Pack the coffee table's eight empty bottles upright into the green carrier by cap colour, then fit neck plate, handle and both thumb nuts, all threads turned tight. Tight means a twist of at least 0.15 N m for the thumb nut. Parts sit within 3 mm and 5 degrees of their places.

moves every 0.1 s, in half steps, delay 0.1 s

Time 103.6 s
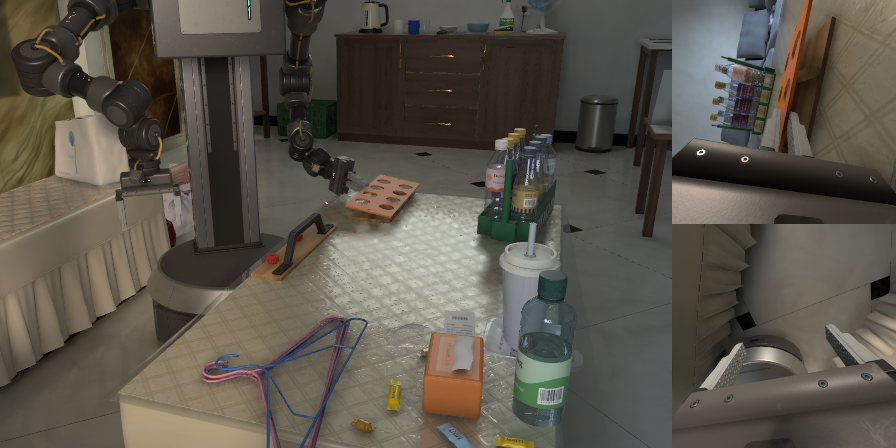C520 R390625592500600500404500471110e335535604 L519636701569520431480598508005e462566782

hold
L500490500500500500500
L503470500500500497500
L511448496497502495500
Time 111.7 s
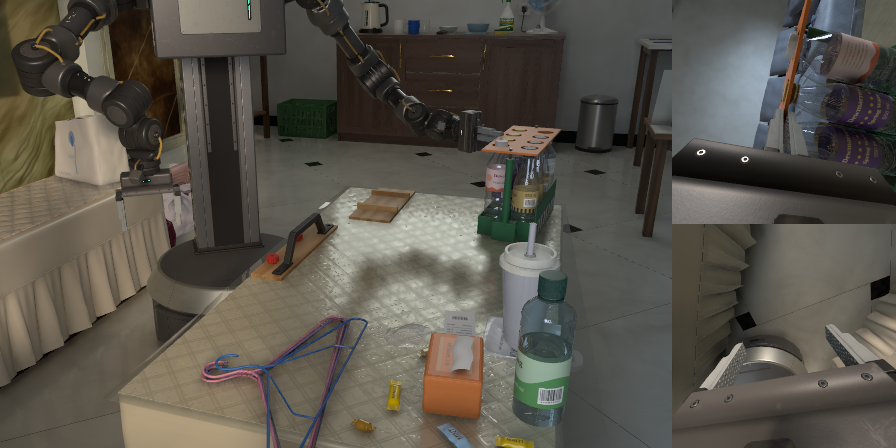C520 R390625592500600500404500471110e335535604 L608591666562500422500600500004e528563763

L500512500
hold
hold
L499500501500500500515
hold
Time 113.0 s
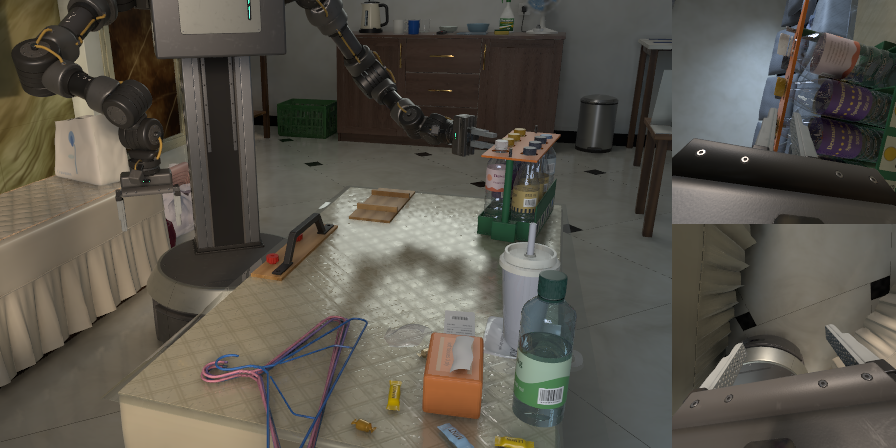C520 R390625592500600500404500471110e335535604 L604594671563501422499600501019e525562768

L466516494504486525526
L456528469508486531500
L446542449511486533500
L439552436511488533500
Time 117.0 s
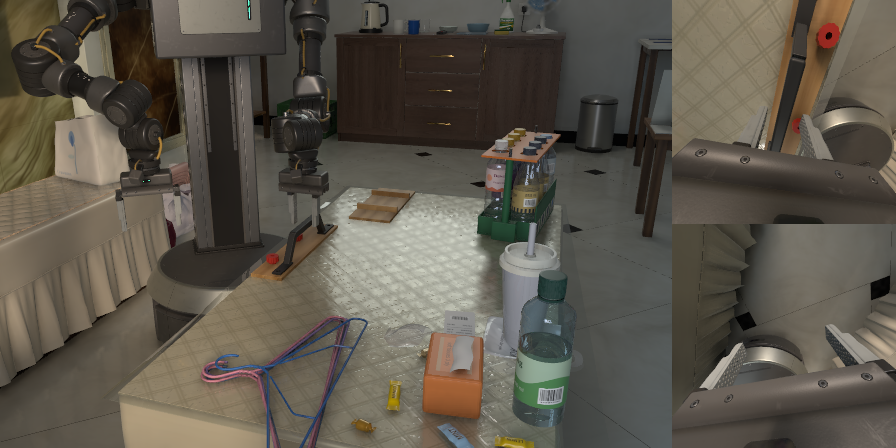C520 R390625592500600500404500471110e335535604 L478631607500600501406499535045e479577681

L499508501
hold
hold
L501500499500500500465
hold
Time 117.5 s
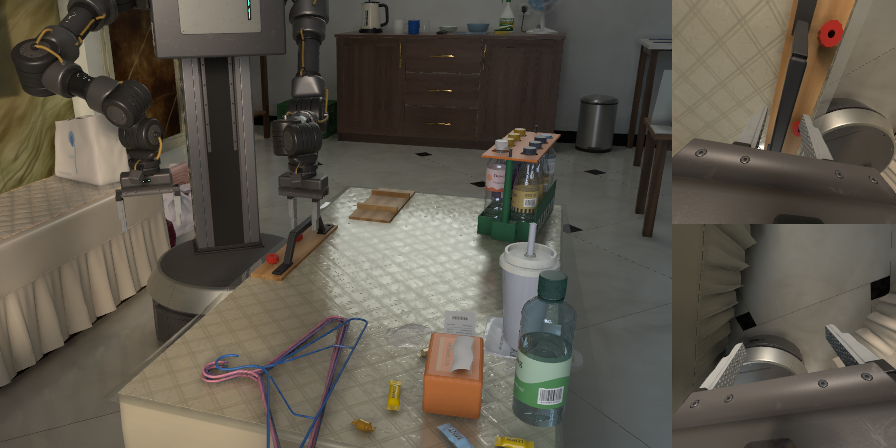C520 R390625592500600500404500471110e335535604 L478632607500600500406500535045e477577681

L500498500
hold
hold
hold
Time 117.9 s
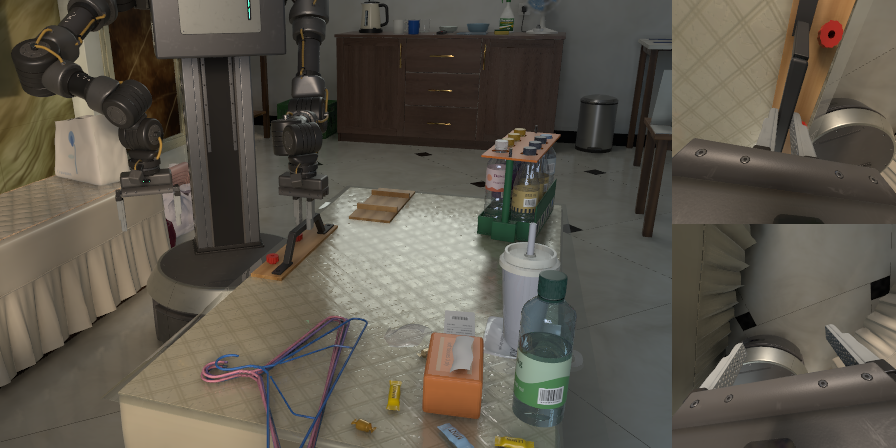C520 R390625592500600500404500471110e335535604 L478632607500600500406500535017e478577681

L501490499
L504472498499500499493
L515458489498500496504
L531454480500500494500
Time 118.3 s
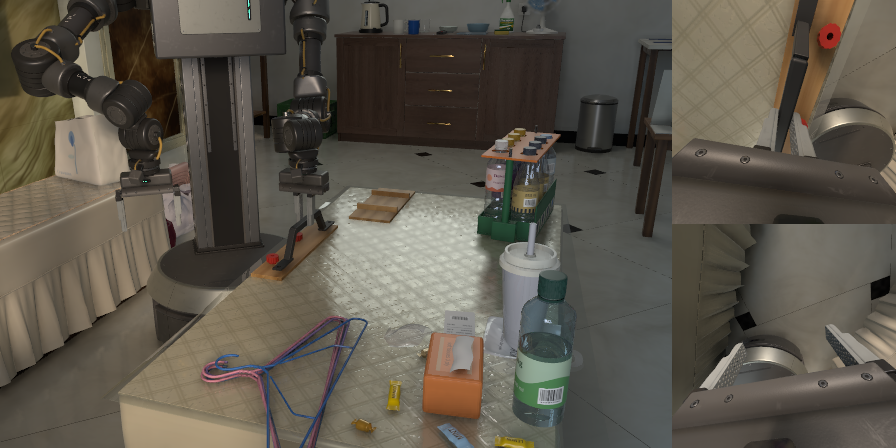C520 R390625592500600500404500471110e335535604 L478629607501600500406501535017e479577681

L552450468500502494500
L571444459499502492500
L584440454498502490500
L587442456498502490500
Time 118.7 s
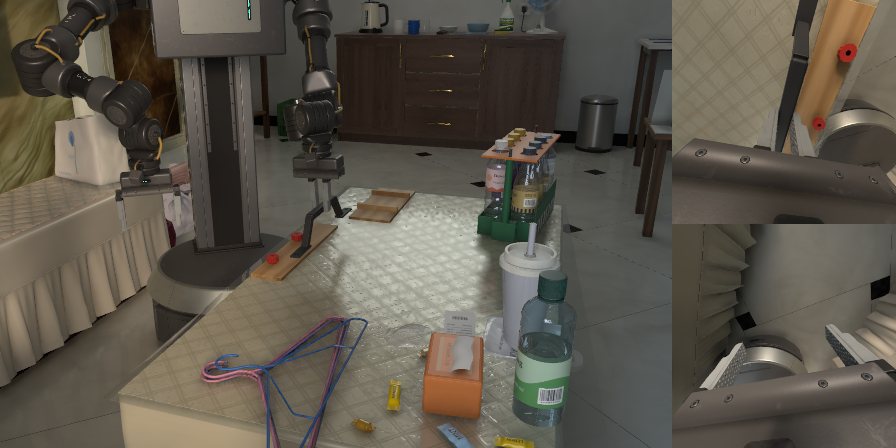C520 R390625592500600500404500471110e335535604 L493616598507600499407507536017e490571673

L591442458499502492500
L590444462499502492500
L594444466498502490500
L594444469498502490500
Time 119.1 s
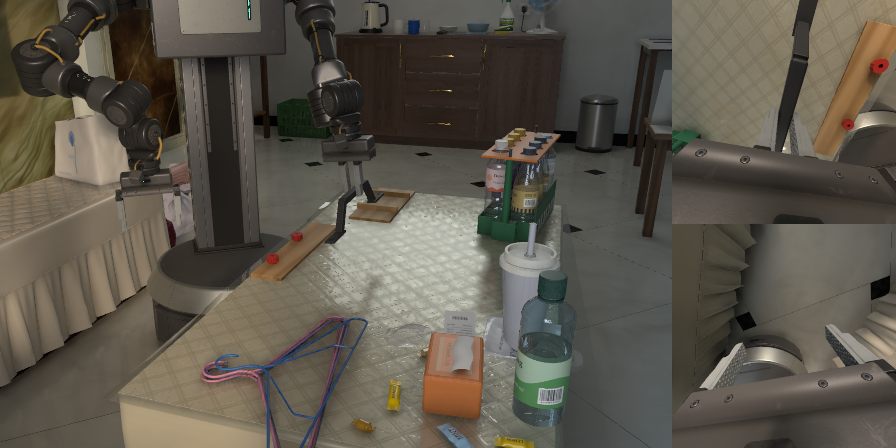C520 R390625592500600500404500471110e335535604 L510605591512599499408512537017e496565666

L596444473499502492500
L598446477499502492500
L600448484498502493500
L600446487500502494500
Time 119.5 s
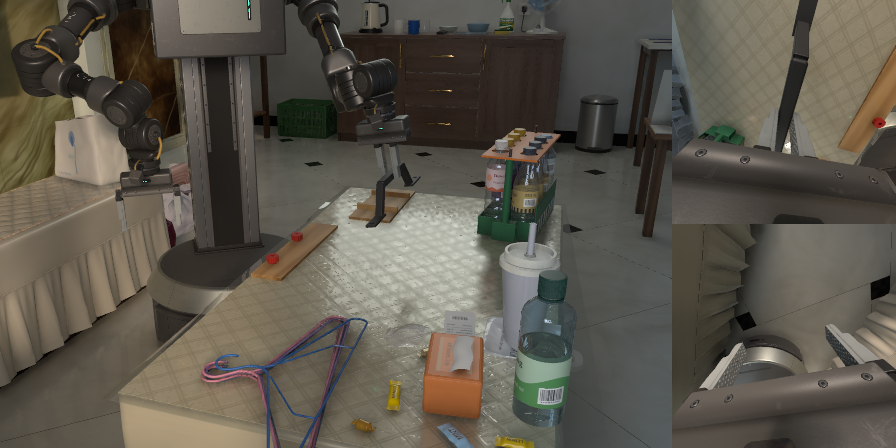C520 R390625592500600500404500471110e335535604 L533592584519598497410518539017e508554659

L599448494500502494500
L602448499500502494500
L601452507500502494500
L600452514500502494500
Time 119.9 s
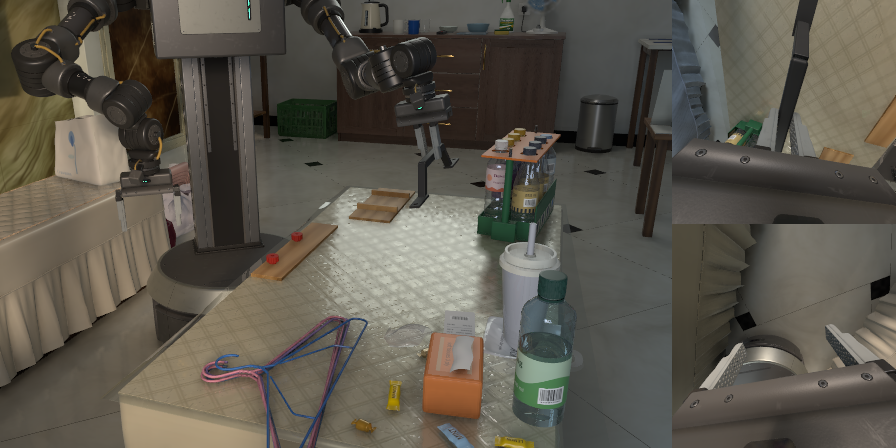C520 R390625592500600500404500471110e335535604 L552583584522598497411521540017e515547656

L601452522
L598456531499502499500e546462503
L596460539500504500500e546466509
L594462548
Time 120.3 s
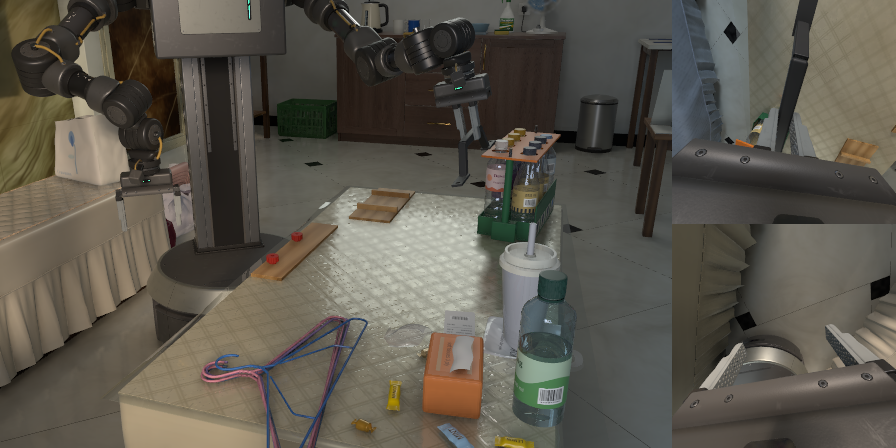C520 R390625592500600500404500471110e335535604 L576573590523597496412523542017e527537656

L591464557501502501500
L588470564
L581476572502502504500
L574480579502502504500
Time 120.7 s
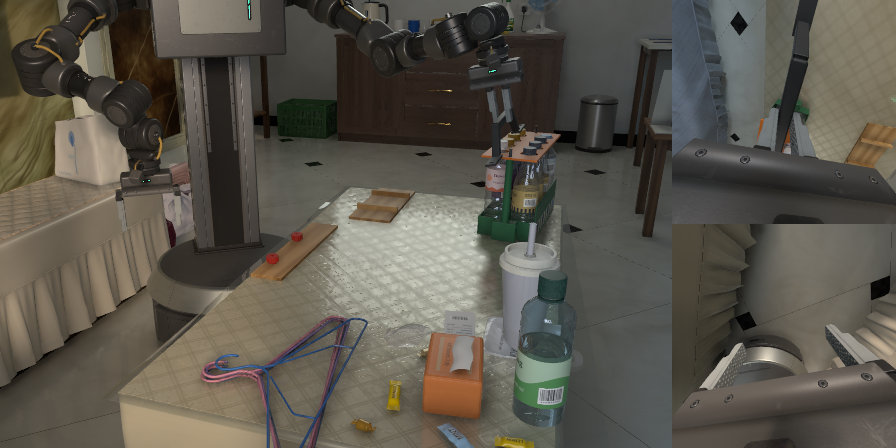C520 R390625592500600500404500471110e335535604 L593567601522597497412521543017e535534661

L569484585500502506500
L562488590502500507500
L557492593502500510500
L551498596502502510500
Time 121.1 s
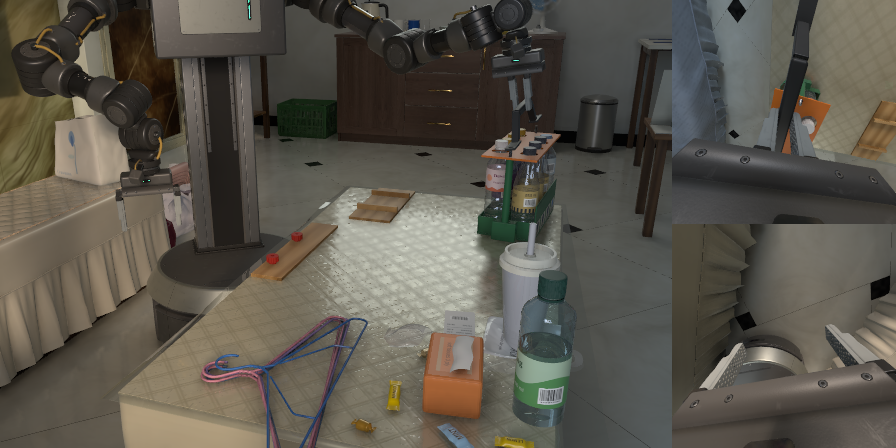C520 R390625592500600500404500471110e335535604 L609564622516599498412515545017e546534672

L546504602502502510500
L540510605502500510500
L533516604502500510500
L528524602502500513500
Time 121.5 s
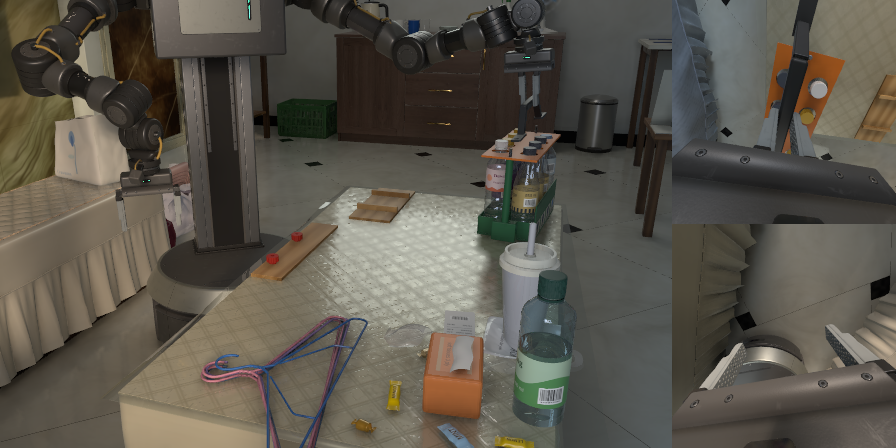C520 R390625592500600500404500471110e335535604 L617565641509600498411509545017e550536680

L518532585502500513500
L511536560502500510500
L503528532502500507500
L501512511
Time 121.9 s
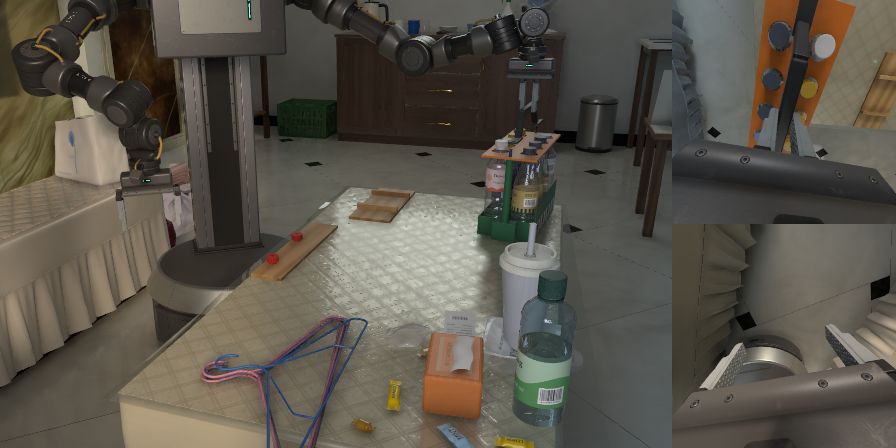C520 R390625592500600500404500471110e335535604 L621572657501600499411501546017e553539689

hold
L500498500
hold
L499500501
L497504503501502501500
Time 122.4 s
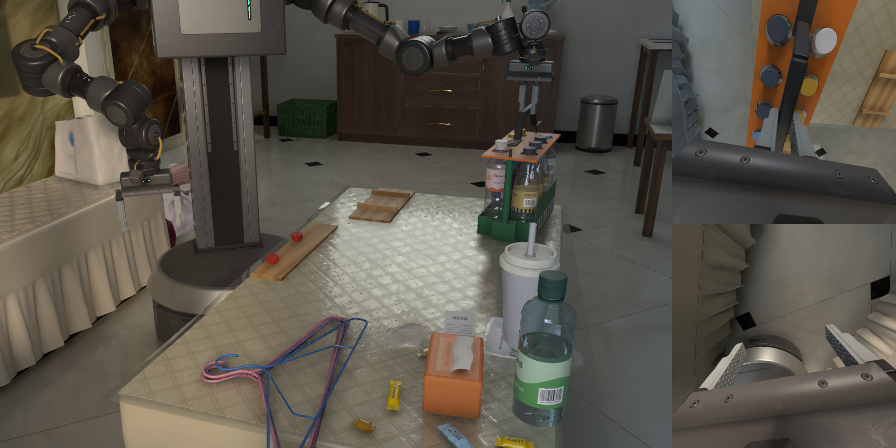C520 R390625592500600500404500471110e335535604 L621573658500600500411500546017e553539690

L497506503
L499508501503500500500
L500510500
L500510500
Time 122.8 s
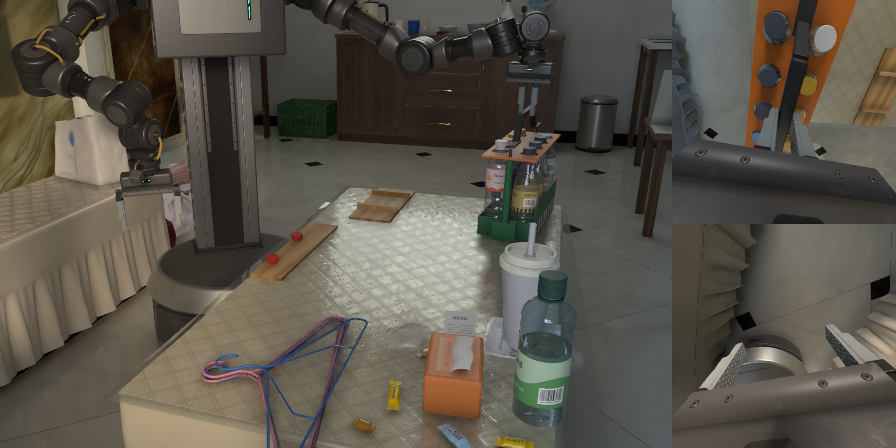C520 R390625592500600500404500471110e335535604 L621575658500600501411499546017e553539690

L500508500
hold
hold
hold
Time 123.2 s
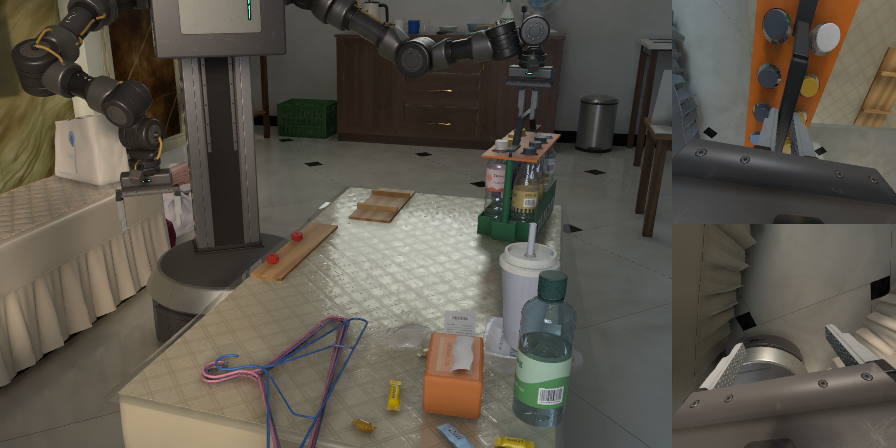C520 R390625592500600500404500471110e335535604 L621576658500600501411499546017e553540690

L500506500
L500514500
L497518500
L497516500
hold
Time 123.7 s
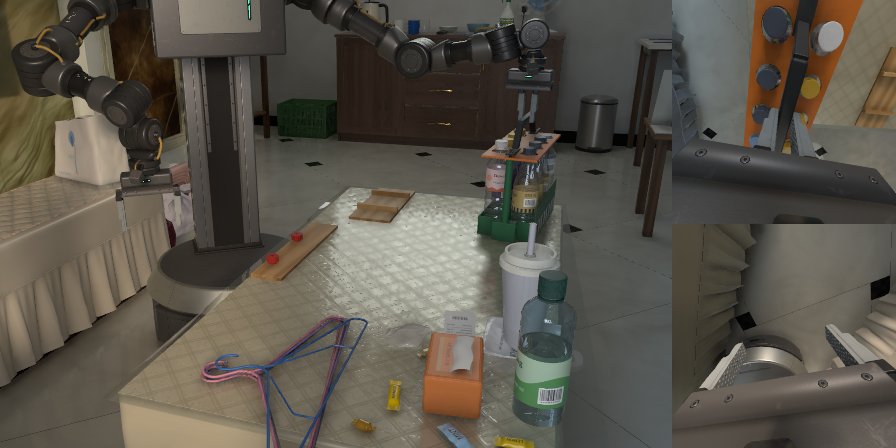C520 R390625592500600500404500471110e335535604 L621579658500600501411499546017e552541690

hold
hold
L500500500500500500531
hold
hold
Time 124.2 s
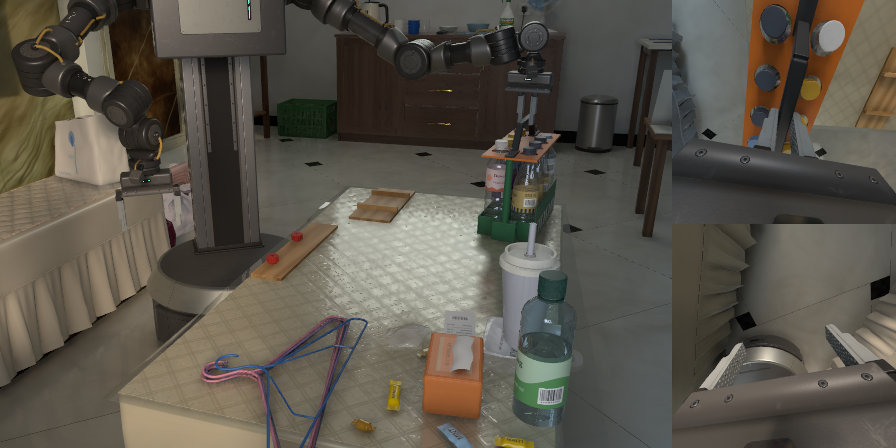C520 R390625592500600500404500471110e335535604 L621580658500600501411499546017e552541690

hold
hold
hold
hold
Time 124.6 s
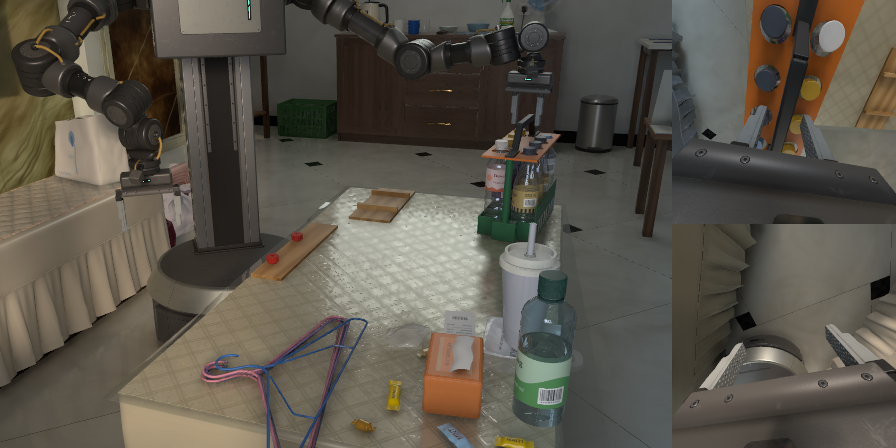C520 R390625592500600500404500471110e335535604 L621580658500600501411499546048e552541690

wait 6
Le507490501
L500488497496498496500
L497472495490494491500e491516495
L485462490485490487500e469536486
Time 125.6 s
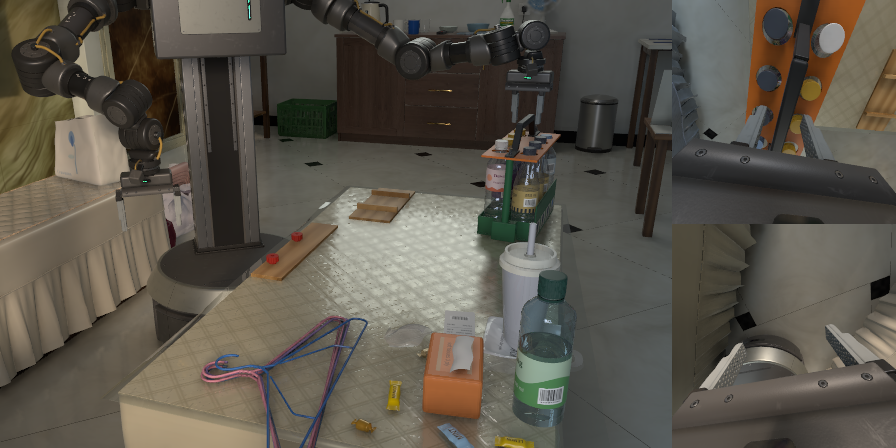C520 R390625592500600500404500471110e335535604 L621577657503600497411504544048e552542690

L472462486482488484500
L455462482476480476500
L437466481471474472500
L422482474472476480500
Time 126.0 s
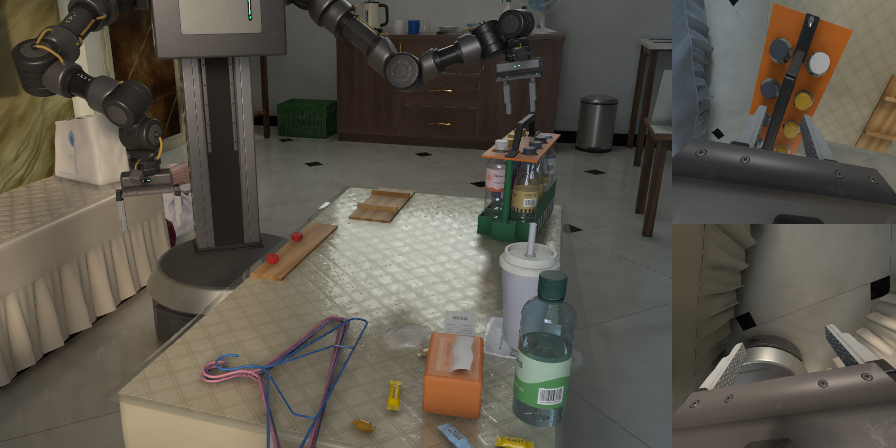C520 R390625592500600500404500471110e335535604 L614571654515598485408519534048e544549686

L414492461472478486500
L405504456472476489500
L401510455475478492500
L398514452477478496500
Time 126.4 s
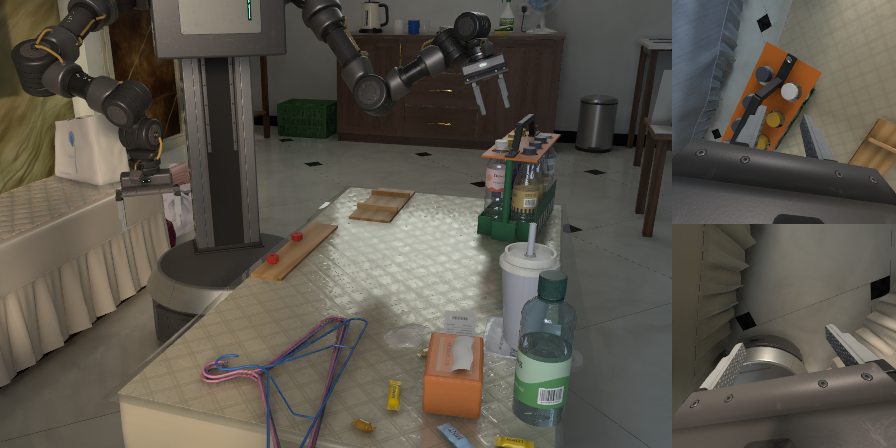C520 R390625592500600500404500471110e335535604 L596570646528591470407533513048e523564680

L399518454479480500500
L401524455480480501500
L404526455483480504500
L404528455485480505500
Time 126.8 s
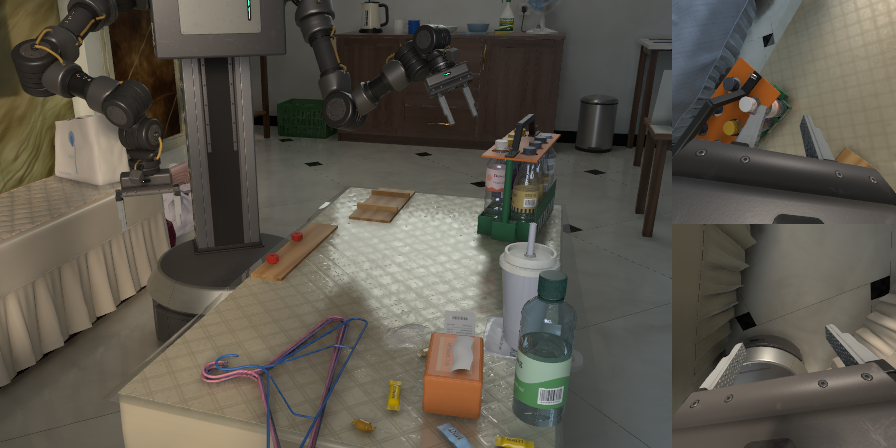C520 R390625592500600500404500471110e335535604 L571575636535585461407534490048e499577685

L405530456486482507500
L410532457488482508500
L415530460489482509500
L420530461492484509500
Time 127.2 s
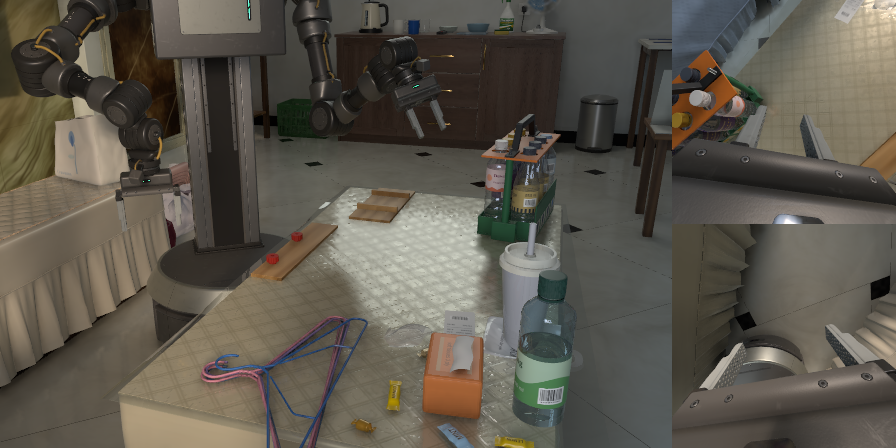C520 R390625592500600500404500471110e335535604 L554580628537583459407529476048e494581694

L421532462492484509500
L423534464494484510500
L420534461495484512500
L418536460495482512500
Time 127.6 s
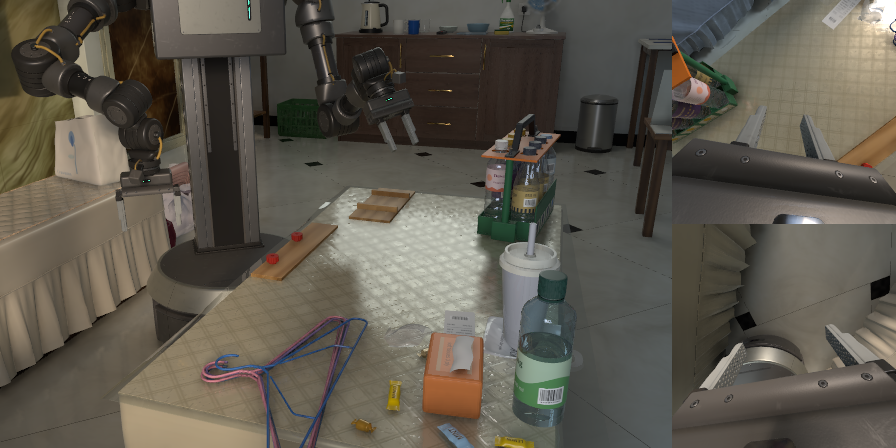C520 R390625592500600500404500471110e335535604 L534588619536584459410520462048e500583705

L415540457497480513500
L411542456497480516500
L409544455498478517500
L408546453501476517500
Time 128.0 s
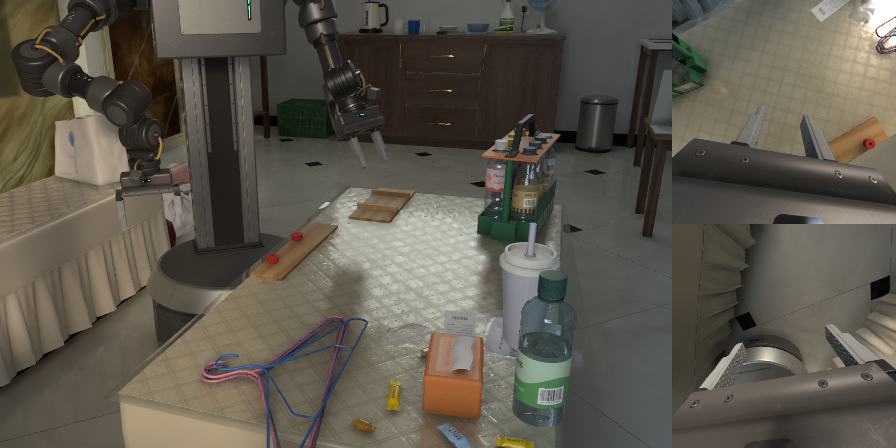C520 R390625592500600500404500471110e335535604 L515597610533587463416510447048e506580701

L408546453503476518500
L408548456503476518500
L408550456504476520500
L408550456504474520500
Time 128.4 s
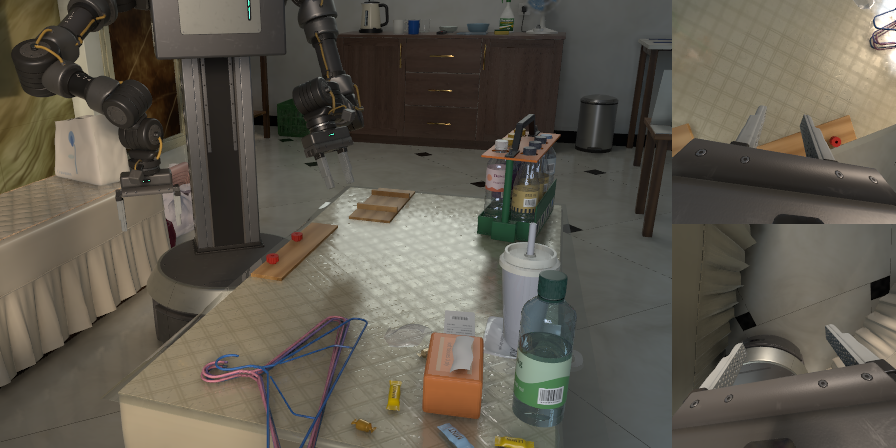C520 R390625592500600500404500471110e335535604 L495607601528591470426501433048e500578689

L408550456506474521500
L410552457508472521500
L412552457510472522500
L421550462511472523500
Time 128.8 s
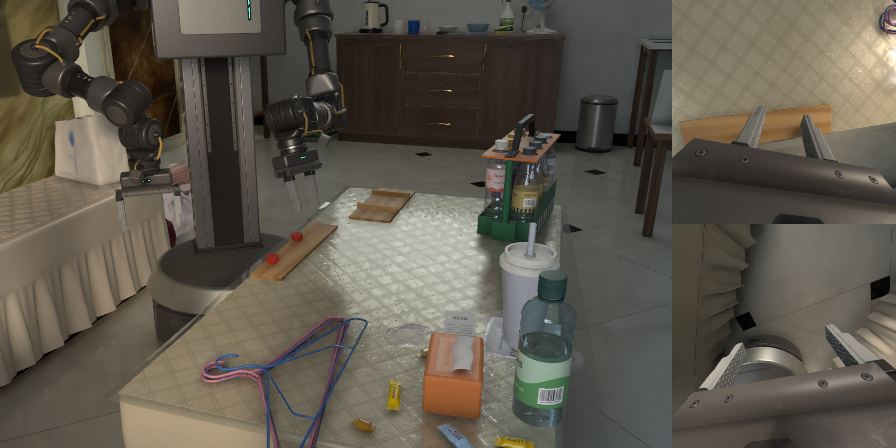C520 R390625592500600500404500471110e335535604 L478617593520596480440496420048e490575679

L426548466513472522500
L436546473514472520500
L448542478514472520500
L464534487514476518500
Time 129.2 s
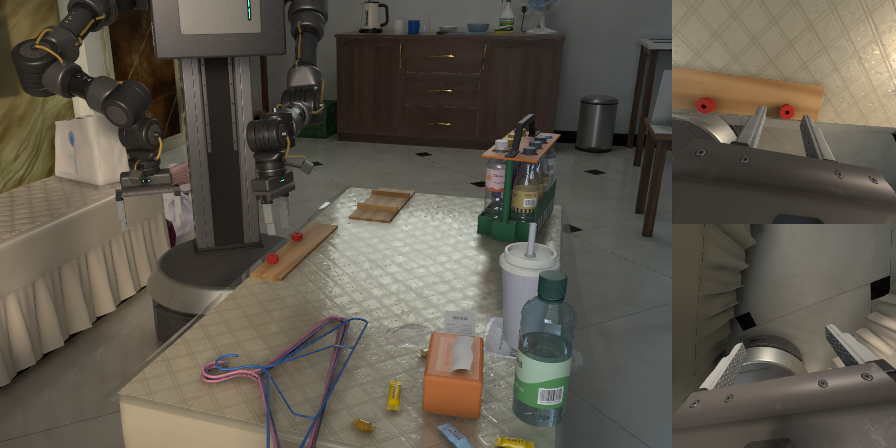C520 R390625592500600500404500471110e335535604 L462629586506600495461497408048e472566665

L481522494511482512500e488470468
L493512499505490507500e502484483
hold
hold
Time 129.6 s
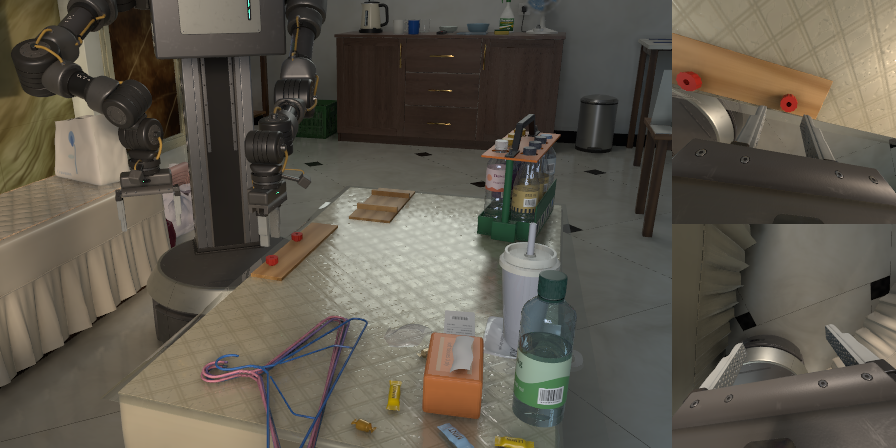C520 R390625592500600500404500471110e335535604 L459632585500600500470500405048e471562660

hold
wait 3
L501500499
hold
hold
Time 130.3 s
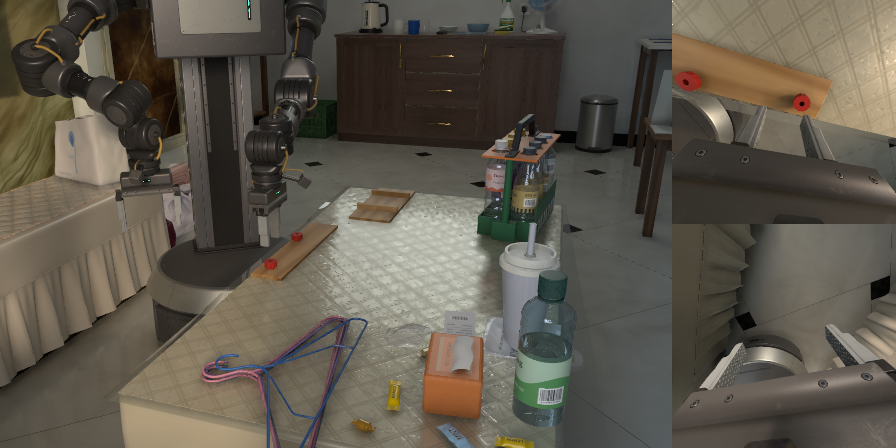C520 R390625592500600500404500471110e335535604 L459632585500600500470500405048e471562660

hold
L502494504499500501500
L505492512499498501500
L511498536499496501500
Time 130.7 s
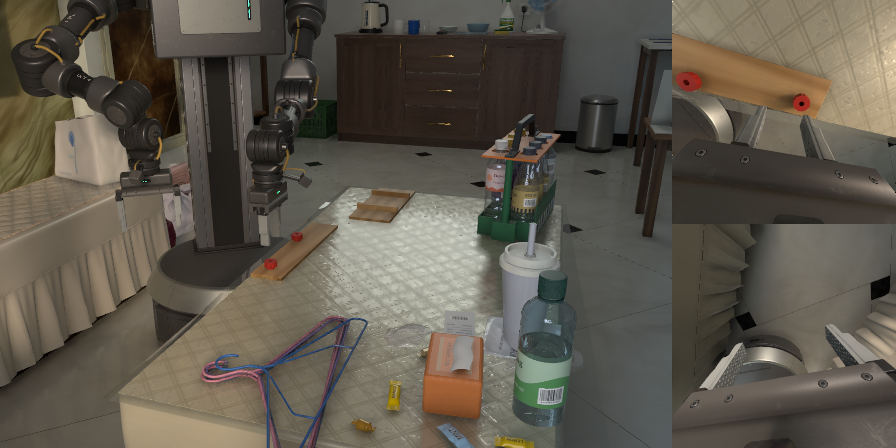C520 R390625592500600500404500471110e335535604 L460631585500600499470499405048e471563661

L519506563499496501500
L528506586500496500500
L534500600501494499500
L535496606
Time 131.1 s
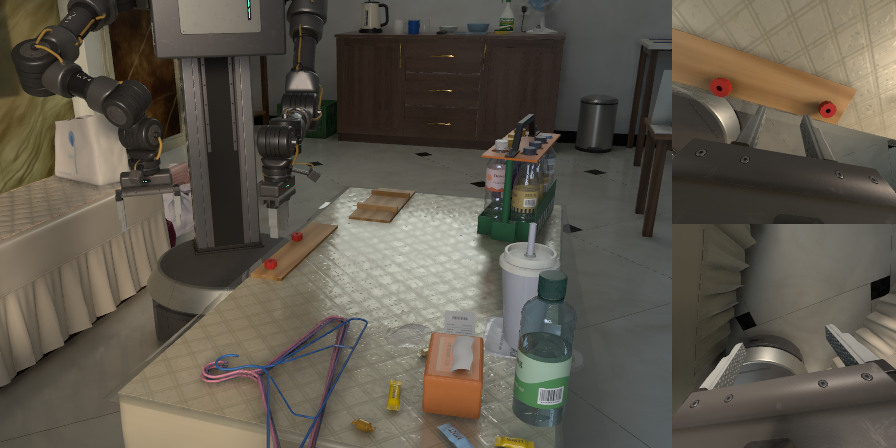C520 R390625592500600500404500471110e335535604 L465631602500600498474498404048e474576680

L533494601503496500500
L526502582
L518508556503496500500
L510508528
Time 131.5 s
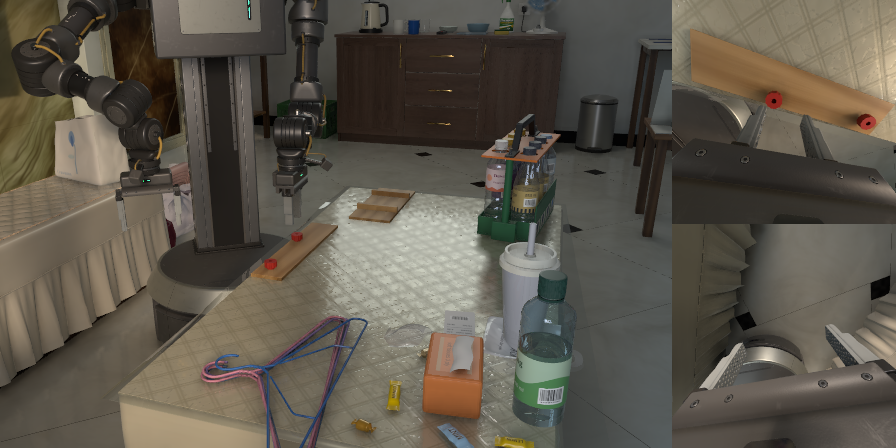C520 R390625592500600500404500471110e335535604 L471631619500600499476499403048e475583697

hold
L501500501
hold
L499504501
L499520501
